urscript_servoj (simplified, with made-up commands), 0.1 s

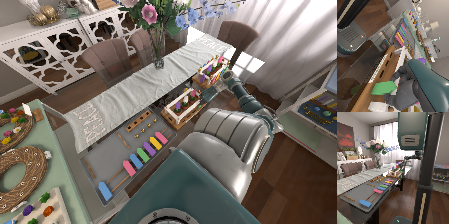R joints -31 47 41 71 96 -93 -138, 237 -544 99, 33 1 -94, 6 100 3, 18, tips 15 24 124, 15 69 126, 6 44 65, -10 43 58, -21 41 53. Torso joints 811. Base. Head -46 60. Camera 96 -54 755, 35 -35 -87, -72 -69 0
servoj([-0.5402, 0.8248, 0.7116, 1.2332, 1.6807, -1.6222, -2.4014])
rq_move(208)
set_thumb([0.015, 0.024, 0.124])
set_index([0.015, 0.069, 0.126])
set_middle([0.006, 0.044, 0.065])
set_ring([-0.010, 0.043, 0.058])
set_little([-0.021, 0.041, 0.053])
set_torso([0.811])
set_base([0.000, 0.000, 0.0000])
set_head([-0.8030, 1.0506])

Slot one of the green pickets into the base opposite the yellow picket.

servoj([-0.5343, 0.8324, 0.7004, 1.2269, 1.6788, -1.6280, -2.3890])
rq_move(206)
set_thumb([0.015, 0.023, 0.124])
set_index([0.015, 0.070, 0.126])
